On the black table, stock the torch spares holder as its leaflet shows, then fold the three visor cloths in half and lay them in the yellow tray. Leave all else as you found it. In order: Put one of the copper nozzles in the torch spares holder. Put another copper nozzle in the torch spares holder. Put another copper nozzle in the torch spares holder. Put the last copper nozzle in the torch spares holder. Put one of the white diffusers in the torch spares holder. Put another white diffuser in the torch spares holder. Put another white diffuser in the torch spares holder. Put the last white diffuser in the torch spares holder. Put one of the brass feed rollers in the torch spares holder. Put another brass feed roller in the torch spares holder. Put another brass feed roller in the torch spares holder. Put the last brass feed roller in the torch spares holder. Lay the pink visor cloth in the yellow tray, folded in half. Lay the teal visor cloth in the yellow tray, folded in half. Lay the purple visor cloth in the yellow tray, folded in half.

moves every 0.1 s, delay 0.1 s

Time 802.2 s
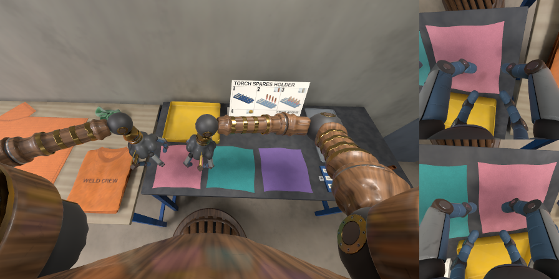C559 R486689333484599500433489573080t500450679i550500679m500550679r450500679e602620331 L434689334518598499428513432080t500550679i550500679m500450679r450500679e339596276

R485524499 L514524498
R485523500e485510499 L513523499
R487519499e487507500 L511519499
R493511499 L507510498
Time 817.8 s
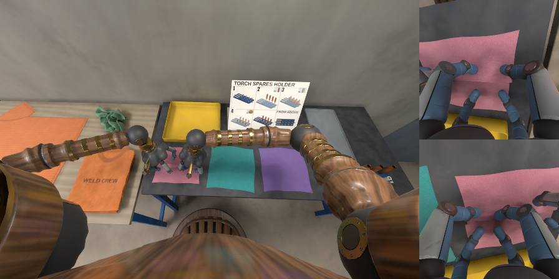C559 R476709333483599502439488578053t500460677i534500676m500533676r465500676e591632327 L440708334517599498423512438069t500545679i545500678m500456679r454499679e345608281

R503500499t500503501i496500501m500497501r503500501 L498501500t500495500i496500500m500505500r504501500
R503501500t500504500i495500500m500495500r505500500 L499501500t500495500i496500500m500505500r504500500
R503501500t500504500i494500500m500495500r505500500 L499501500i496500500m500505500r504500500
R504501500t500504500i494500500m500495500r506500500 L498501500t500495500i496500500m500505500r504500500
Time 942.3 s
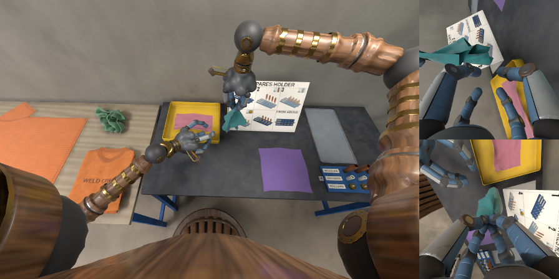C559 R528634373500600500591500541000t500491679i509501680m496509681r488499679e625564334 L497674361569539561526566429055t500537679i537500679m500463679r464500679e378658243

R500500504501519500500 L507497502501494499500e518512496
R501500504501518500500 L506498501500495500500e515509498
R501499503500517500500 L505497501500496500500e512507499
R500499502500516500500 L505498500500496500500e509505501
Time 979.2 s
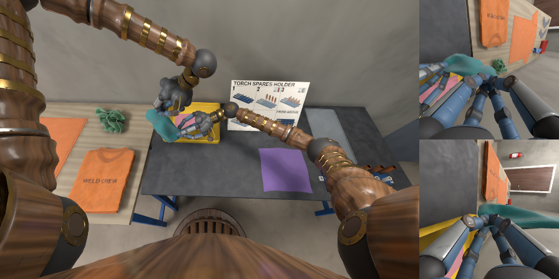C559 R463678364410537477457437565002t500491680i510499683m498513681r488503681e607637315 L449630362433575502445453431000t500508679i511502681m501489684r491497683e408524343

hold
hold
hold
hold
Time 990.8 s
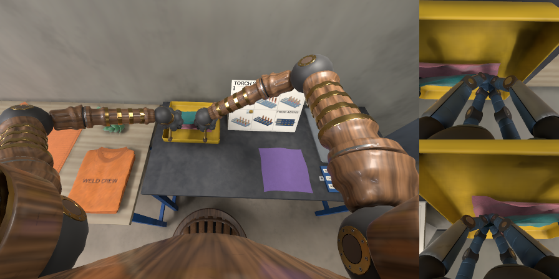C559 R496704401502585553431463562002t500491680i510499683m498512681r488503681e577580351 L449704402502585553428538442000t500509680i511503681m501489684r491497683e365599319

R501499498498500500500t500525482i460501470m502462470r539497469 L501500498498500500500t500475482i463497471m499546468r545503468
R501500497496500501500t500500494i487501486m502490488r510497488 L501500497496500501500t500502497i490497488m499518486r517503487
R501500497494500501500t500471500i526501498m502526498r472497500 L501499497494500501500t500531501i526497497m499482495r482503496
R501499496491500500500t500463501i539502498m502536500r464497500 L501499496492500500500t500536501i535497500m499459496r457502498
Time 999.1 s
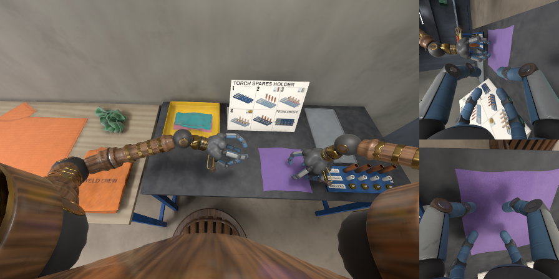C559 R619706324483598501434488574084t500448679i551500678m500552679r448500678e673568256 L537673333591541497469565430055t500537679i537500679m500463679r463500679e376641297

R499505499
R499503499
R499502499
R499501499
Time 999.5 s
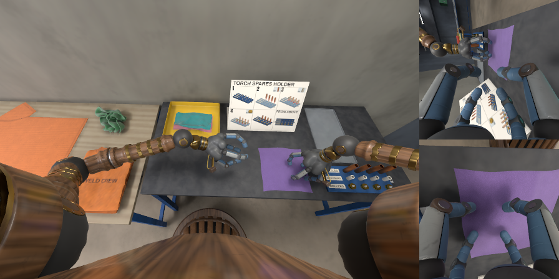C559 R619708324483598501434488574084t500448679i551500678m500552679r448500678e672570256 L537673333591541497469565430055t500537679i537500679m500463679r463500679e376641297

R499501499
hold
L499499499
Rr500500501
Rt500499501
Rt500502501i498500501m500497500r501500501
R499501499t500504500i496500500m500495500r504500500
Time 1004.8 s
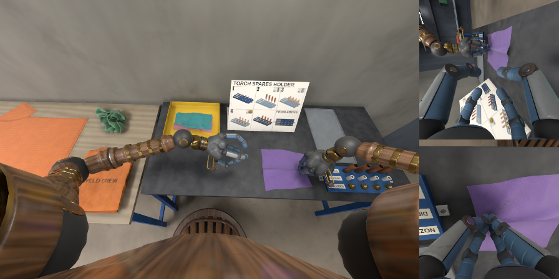C559 R626709324489599501433492574002t500490681i508500683m495512683r487502680e673574253 L537673333591541497469564430055t500537679i537500679m500463679r463500679e376641297

R499498499500500498500 L512501497500500506500
R499495499500500497500 L516502496501500509500
R498492500500500497500 L520502495501501511500
R497489500499500497500 L523503495501501513500
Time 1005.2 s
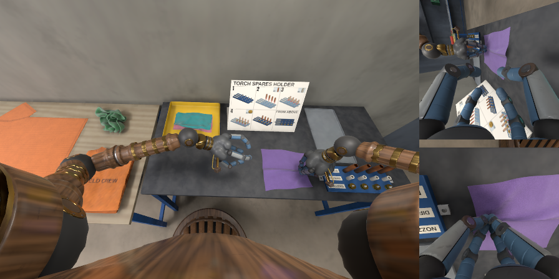C559 R626708324491600501433494574002t500490681i508500683m495512683r488502680e673573253 L542674332588548497464562430055t500537679i537500679m500463679r463500679e382643301

R497489499499500497500 L525504495501500514500
R498490499500500497500 L525504495501500514500e542498532
R498491499500500497500 L524505495501500514500
R497491499500500496500 L523505495501500514500
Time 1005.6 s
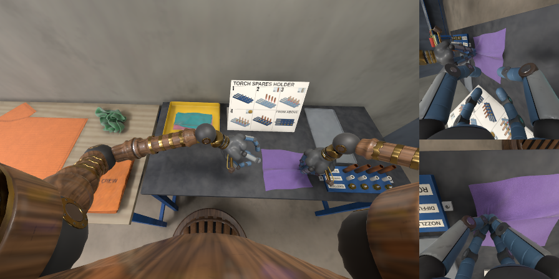C559 R625704324496600500433497574002t500490681i508500683m495512683r488502680e673570254 L553677330576565496451553431055t500537679i537500679m500463679r463500679e397643313

R496491499500500496500 L523506495501500514500
R496491499500500496500 L523508495502500515500
R496491499500500496500 L523510495502500516500
R496491500500500496500 L523511495501500516500
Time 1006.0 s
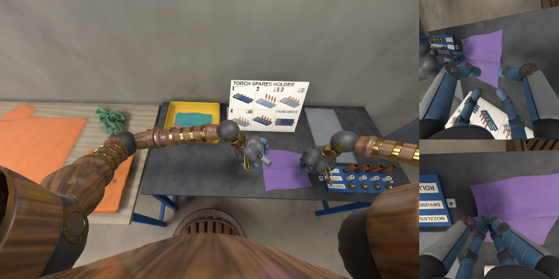C559 R624700324501600500433501574002t500490681i508500683m495512683r488502680e672567256 L563681329560580497440542432055t500537679i537500679m500463679r463500679e417639326

R496491499499500495500 L523512495501500516500
R495491499499500495500 L522513495502500515500e555479518
R496492499500500496500 L518513495502500512500
R496493499500500497500 L514513496501500510500
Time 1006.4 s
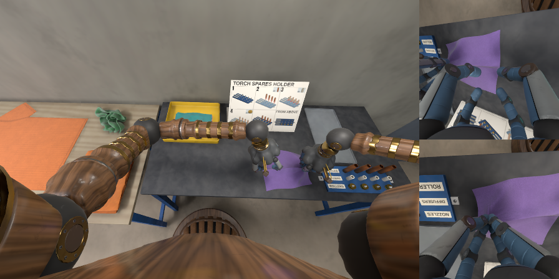C559 R623697324508600500433506574002t500490681i508500683m495512683r488502680e671565260 L572687327538592497431527433055t500537679i537500679m500463679r463500679e441631336

R496493499500500497500 L510514497501500508500
R496494499500500497500 L508514498501500506500
R497496499 L507516498501500504500
R498497499500500499500 L505516498501500504500
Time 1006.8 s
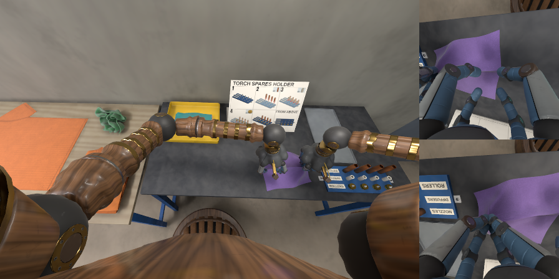C559 R621694324513599500434509574002t500490681i508500683m495512684r488502680e671564262 L578695326525597498428517433055t500537679i537500679m500463679r463500679e457628337

L503512498500500503500
L502507498500500502500
L500504499
L499501499
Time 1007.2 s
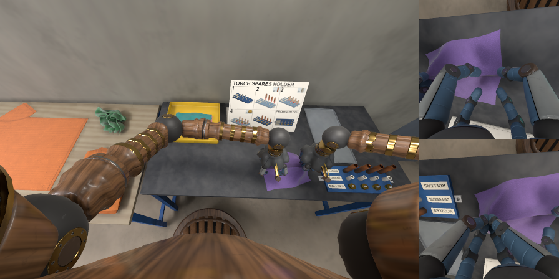C559 R621694324513599500434509574002t500490681i508500683m495512684r488502680e671564263 L579700326521598498427514433055t500537679i537500679m500463679r463500679e460628336

hold
hold
hold
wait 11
L503500499500500499500t500504500i505500500m500496500r496500500
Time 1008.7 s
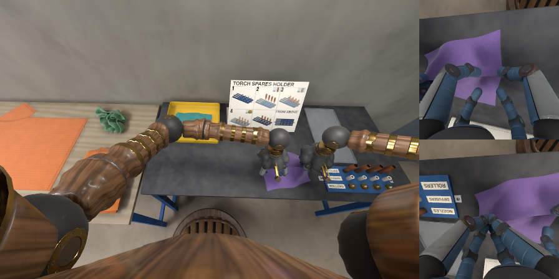C559 R621694324513599500434509574002t500490681i508500683m495512684r488502680e671564263 L579700326521598499427514433055t500537679i537500679m500463679r463500679e460629335

L507501499t500507500i508500500m500493500r493500500e508497500
L512502498500500498500m500493500r493500500e511497499
L514503498t500504500
L512504499500500498500
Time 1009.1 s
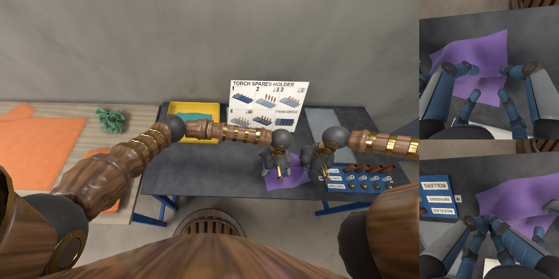C559 R621694324513599500434509574002t500491681i508500683m495512684r488502680e671564263 L584701326523597498427516433069t500544679i544500679m500456679r456500679e464628335

L509504499
R498499499 L504506499
L500507499
L499508499
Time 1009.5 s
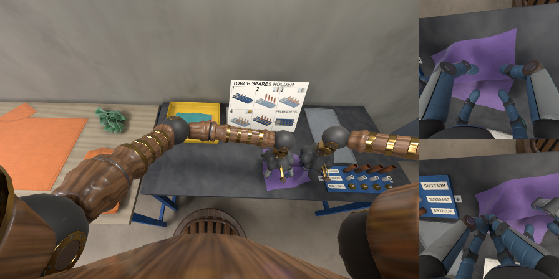C559 R621694324513599500434509574002t500491681i508500683m495512684r488502680e671564263 L587704326524597498428516433070t500545679i545500679m500455679r455500679e466629334

L499508499
L499506499
L499504499
L499503499
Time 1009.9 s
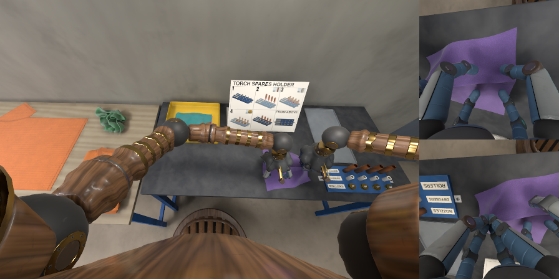C559 R621694324513599500434509574002t500491681i508500683m495513684r488502680e671564263 L587707326524597498428517433070t500545679i545500679m500455679r455500679e466631333

L499502499
L499501499
L499501499
hold
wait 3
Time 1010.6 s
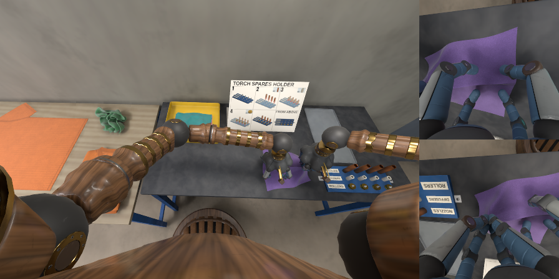C559 R621694324513599500434509574002t500491681i508500683m495513684r488502680e671564263 L587708326524597498428516433070t500544679i545500679m500455679r455500679e466631332

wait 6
L498501499t500498500i498500500m500502500r502500500
L497501499t500495500i495500500m500505500r505500500
L497502500
L497502500501500500500t500495500i495500500m500505500r505501500
L497502500t500495500i495500500m500505500r505501500
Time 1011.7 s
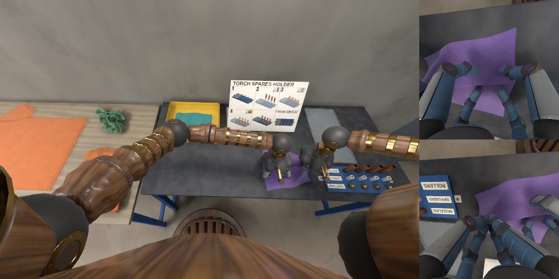C559 R621694324513599500434509574002t500491681i508500683m495513684r488502680e671564263 L587708326524597498428516433062t500540679i541500679m500459679r459499679e466631332

L497502500501500501500t500496500i495500500m500505500r505501500
L497502500t500495500i495500500m500505500r505500500
L497501500t500496500i495500500m500505500r505500500
L497501500500500501500t500496500i495500500m500505500r505500500
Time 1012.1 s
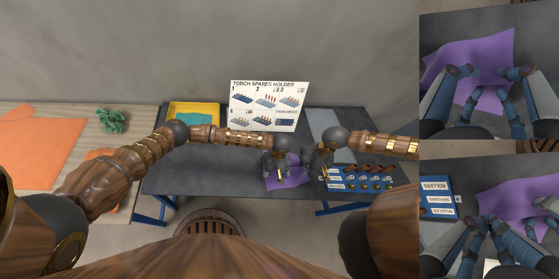C559 R621694324513599500434509574002t500491681i508500683m495513684r488502680e671564263 L586709326522598499427515433052t500536679i536500679m500464679r464500679e466631332

L497502500t500496500i495500500m500505500r505500500
Lt500496500i495500500m500505500r505501500e503496502
L497501499501500501500t500496500i495500500m500506500r505501500
L497501499t500496501i495500500m500506500r505501500
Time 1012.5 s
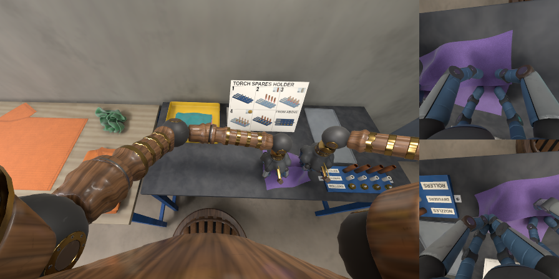C559 R621694324513599500434509574002t500491681i508500683m495513684r488502680e671564263 L585709326521598498427514433041t500530678i530500679m500470679r469499679e466630333

L497501499500500501500t500496501i495500500m500506500r505501500
L497501500500500501500t500496501i495500500m500506500r505501500
Lt500495500i495500500m500506500r505501500
L497502501501500501500t500495500i495500500m500506500r505500500
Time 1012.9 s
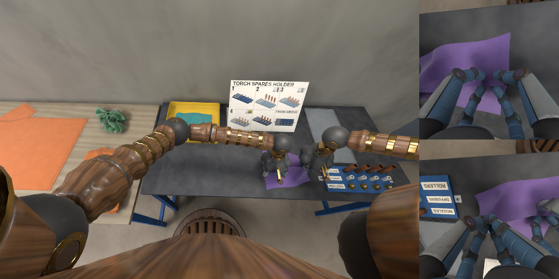C559 R621694324513599500434509574002t500491681i508500683m495513684r488502680e671564263 L584709326519598498427513433029t500525679i524500679m500477679r475500679e467630333

Lt500494500i494500500m500506500r505500500
L497501501t500495500i494500500m500506499r505500500
L497502501500500501500t500495500i494500500m500507499r506501500
L497502501t500494500i494500500m500506500r506500500
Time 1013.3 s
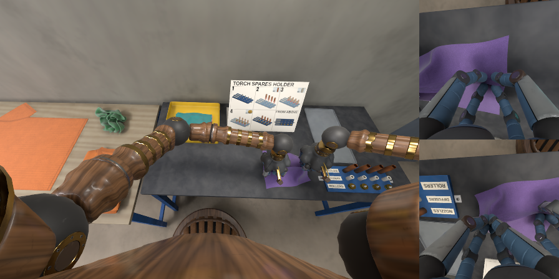C559 R621694324513599500434509574002t500491681i508500683m495513684r488502680e671564263 L583709326518598499427512433016t500519679i518500679m500484679r481500679e467629333

Lt500495500i494500499m500505500r505501500
L497502499t500495499i493500499m500506499r506501499
L497502499501501500500t500494499i493500499m501508500r507501499
Lt500495500i492500499m501509501
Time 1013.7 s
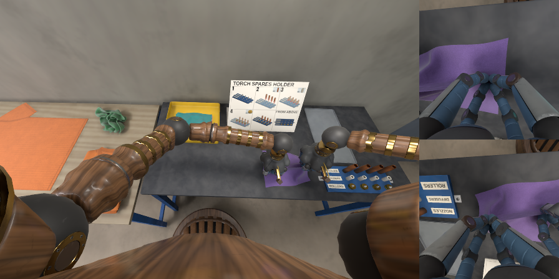C559 R621694324513599500434509574002t500491681i508500683m495513684r488502680e671564263 L582710326516599499427511433005t500512679i514500681m499488681r486499680e467629333

Lt500494499i496500497m501509499r501501499
Lt500492496i485499492m501516493r511501494
L498502499t500481488i469499480m501533481r528502483
Lt500472480i457498468m501548467r541502470
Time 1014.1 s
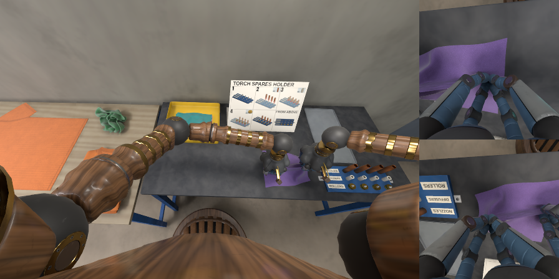C559 R621694324513599500434509574002t500491681i508500683m495513684r488502680e671564263 L582709326516599499426512433001t500511680i513502681m499490683r486498680e467629334

Lt500469477i454498463m501552461r545502465
hold
hold
hold
hold
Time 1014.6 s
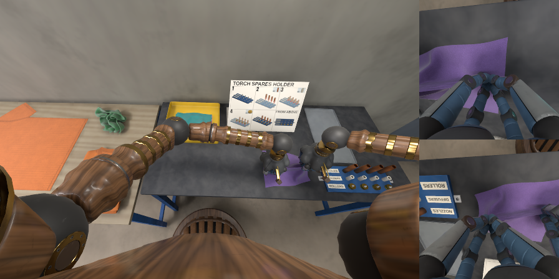C559 R621694324513599500434509574002t500491681i508500683m495513684r488502680e671564263 L582709326517599499426512433000t500511680i511503681m499492683r487499680e467629333

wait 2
R500498499 L498499498500499501500
R500497499500500500500 L498496498500499502500
R501497500500499501500 L497491499500499503500
R501496500500499502500 L497487500500499503500
R501494500500499503500 L497483499500499503500
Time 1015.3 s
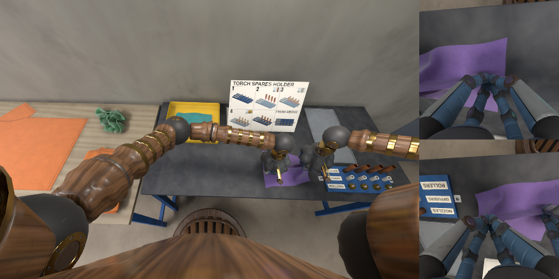C559 R621693324512599500433509574002t500491681i508500683m495513684r488502680e671564262 L582708326514599499427510432000t500511680i511503681m499492683r487499680e468628334

R501494501501499504500e501491494 L496481499500499504500
R501493501501499504500e500493495 L496479500500499504500t500474482i461497471m501543470r538501473
R501492500500499504500e501493493 L496477499500499504500t500479487i469497479m501534479r530501481
R499488500500500504500 L495474499500500504500t500482489i473497483m501530483r526501484
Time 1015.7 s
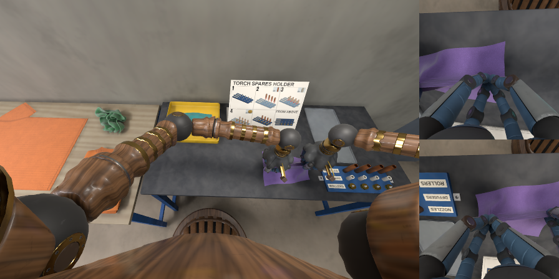C559 R622691325507600500432505573002t500491681i508500683m495513684r488502680e671560260 L581700326510600499428507431000t500511680i511503681m499492683r487499680e470624336

R497483500500500504500 L493470500500500504500t500484490i474497484m501528484r524501485e507482509
R494476501500500505500 L491465501500500504500t500482489i472497483m501530483r526501484
R492472501500500506500 L488462502500500504500i472497482
R490472501500500505500 L485464502500500504500t500479487i468497479m501534479r531501480
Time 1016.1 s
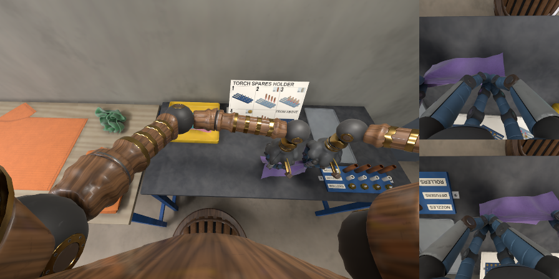C559 R619683326499600500431499573002t500491681i508500683m495513684r488503680e671553255 L577684327504600500428502431000t500512680i512503681m499492683r486499680e471616340

R487475502500500503500 L483469503t500476485i464497475m501539475r534501477
R482478504e497488508 L479475504t500474482i461497471m501543471r538501473e488488509
R476481506e497491516 L473480506t500471480i457497467m501547466r541501469
R469483508e497495522 L466483508500500501500t500469477i454497462m501550462r544501465
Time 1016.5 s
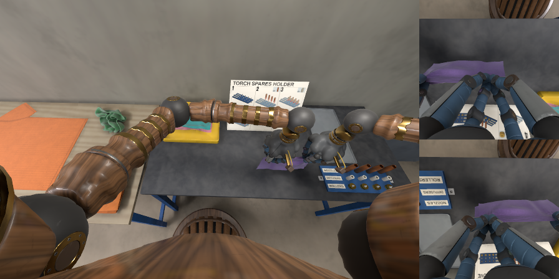C559 R614674327495600500431496572002t500491681i508500683m495513684r488503680e670549256 L571673328501600500428501431000t500511680i512503681m499492683r487499680e467612344

R463483510e494497531 L460485511
R459485512e493499536 L456486513e462495508
R456487513e491502540 L454488513e459483512
R456489513e489504542 L453491513e458481511
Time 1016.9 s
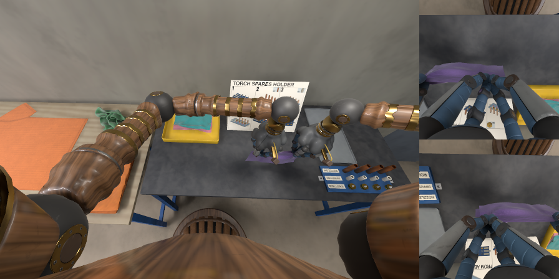C559 R598667331495600500431496572002t500491681i508500683m495513684r488503680e668547268 L556666333501600500428501431000t500511680i511503681m499493683r487499680e453610347

R457492513e487506542 L455493514e459490505
R459494513e485508542 L456495514e459496501
R460496513e483508542 L457497513
R460497514e481508542 L457498513
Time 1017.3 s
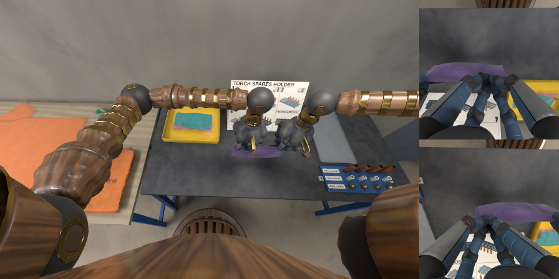C559 R578663338495600500431496572002t500491680i508500683m495513684r488503680e661550290 L535663339501600500427501431000t500511680i511503681m499493683r487499680e429605349

R460496514e478508542 L457497514
R459496514e475508542 L457497515
R458497515e474508541 L456498515
R459498515e472510539 L456499516
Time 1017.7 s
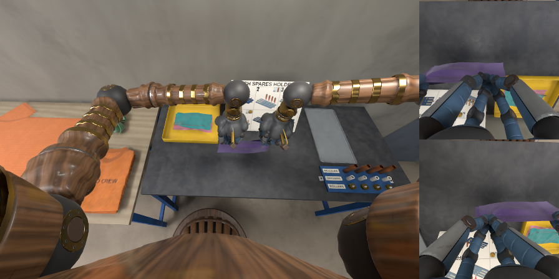C559 R562662344495600500431496572002t500491680i508500683m495513684r488503680e654552304 L520662345501600500427501431000t500511680i511503681m499493683r487499680e416604347

R459498516e470509538 L457498517
R460498516e470508535 L458499517
R461498517e469507533 L458499518
R463498518e467507531 L460499518
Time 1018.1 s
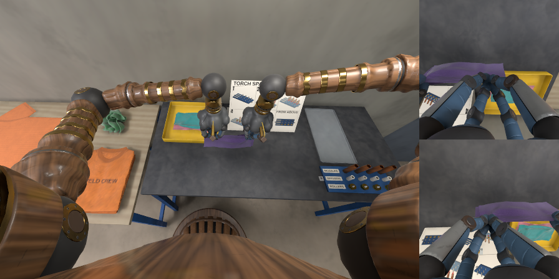C559 R543661352495600500431497572002t500491680i508500683m495513684r488503680e638556323 L500661353501600500427501431000t500511680i511503681m499493683r487499680e395603340

R464498519e468508528 L461499519
R466499520e470506525 L463499521
R468499521e470505523 L465499522
R469499523e468506522 L467500524
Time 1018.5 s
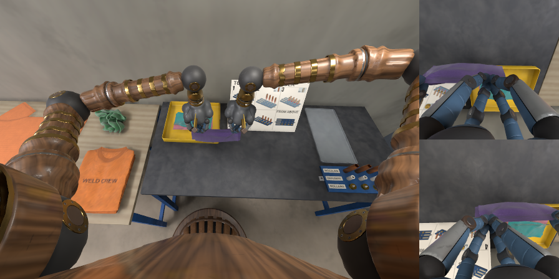C559 R529661359495600500431497572002t500491680i508500683m495513684r488503680e628558332 L486661360501600500427501431000t500511680i511503681m499493683r487499680e385601335

R470500524501500500500e468508520 L467501525
R470500526e467507519 L466500527501500501500
R469499528502501500500 L466499529
R470499529 L467499530502500500500
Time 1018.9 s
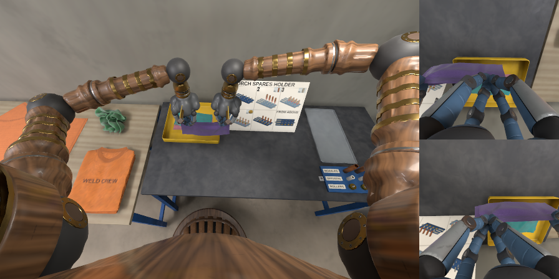C559 R515661370495600500431496572002t500491680i508500683m495513684r488503680e614560340 L472661371501600500427500431000t500511680i511503681m499493683r487499680e377598330

R472500530503500500500 L469499531503500500500
R476500531e468506513 L472500532
R480499531503500500500e470502511 L476500532503499501500
R485499531503500500500 L482499532
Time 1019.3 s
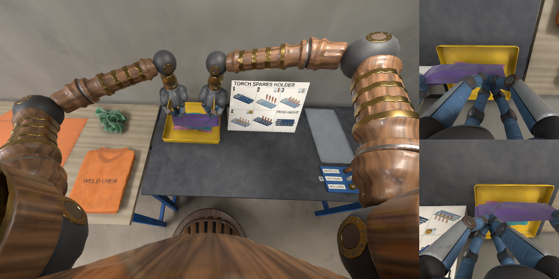C559 R502661384495600502431495572002t500491680i508500683m495513684r488503680e600564346 L460662385501600502427502432000t500511680i511503681m499493683r487499680e372597326

R491500531503500499500 L488499532503500500500
R496500533504501499500 L493500534504500500500e509494509
R499501534504501500500 L495501536504500500500e512495511
R500502537505500500500 L496502538505500500500e515502511
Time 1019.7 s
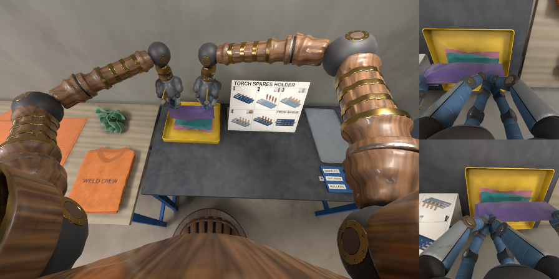C559 R496661400495600506431492572002t500491681i508500683m495513684r488503680e589565350 L454662401501600505427504431000t500511680i511503681m499493683r487499680e375594329

R501503538506500500500 L497503539506500501500e517507510
R501504538506500500500 L497504538506500501500e517504511
R501504536506500499500 L498504537507499500500e516501511
R502504532506500499500 L498504533507499500500e514501509
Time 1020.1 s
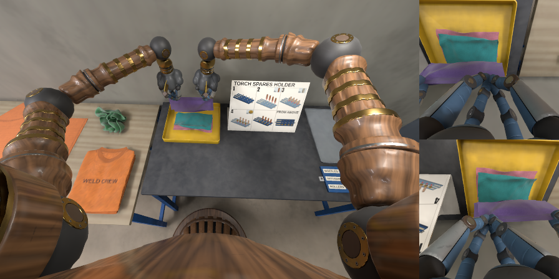C559 R495663417495599512431487571002t500491681i508500683m495513684r488502680e582568351 L452663418501599511427509432000t500511680i511503681m499493683r487499680e381595333

R503503527505501500500 L499503528506500500500e513500508
R503503519504501500500 L499503520
R503502512 L499502512503500501500
R503500505502500499500 L499500506
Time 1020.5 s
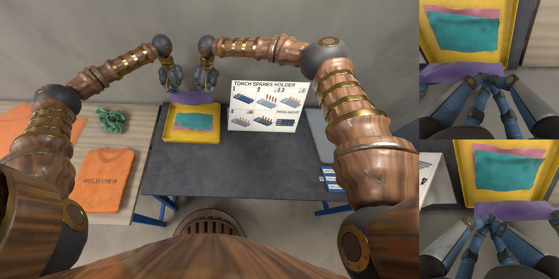C559 R494665428495598518431484571002t500491681i508500683m495513684r488502680e578570351 L452665429501599517427512432000t500511680i511503681m499493683r487499680e385595336

R503499501 L499500502502500500500
hold
R503499499501500500500
hold
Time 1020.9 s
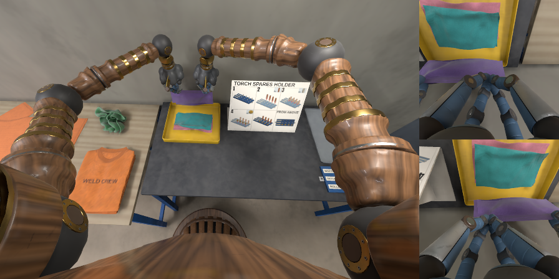C559 R494665429495598519431483571002t500491681i508500683m495513684r488502680e577570352 L452665430501598518427514433000t500511680i511503681m499493683r487499680e385595336

hold
hold
hold
L499499499
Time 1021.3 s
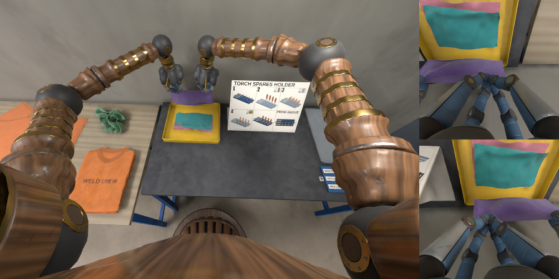C559 R494665429495598519431483570002t500491681i508500683m495513684r488502680e578570352 L452665430501598519427514433000t500511680i511503681m499493683r487499680e385595336

hold
R503501500 L499501500
R503504501501500500500 L499505501501499500500
R503509501502500499500 L500509502502499500500
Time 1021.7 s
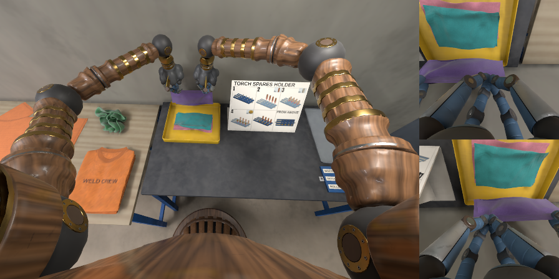C559 R494665429495598519431483570002t500491681i508500683m495513684r488502680e578570352 L452665430501598519427514433000t500511680i511503681m499493683r487499680e385595336

R503513502503501499500 L500514503504500500500
R503516502504501500500e496508500 L499517503504500501500
R503517501504500500500 L499517501504500501500
R503517499505500500500 L500516500505500500500
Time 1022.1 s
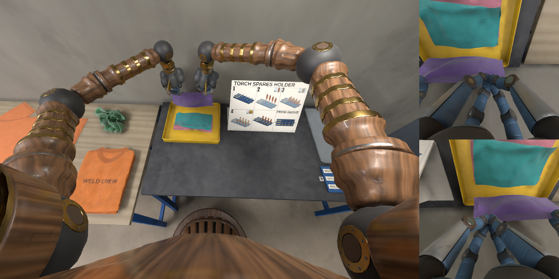C559 R494670430495597523431480570002t500491681i508500683m495513684r488502680e577572351 L452671431501597522427516433000t500511680i511503681m499493683r487499680e385598335

R503517496505500500500 L499517496505500500500
R503516493505500499500 L499517493505500500500e495512492
R502516491505500499500 L499517491506500500500e494512491
R502517488505500500500 L498517489506499500500e493514489
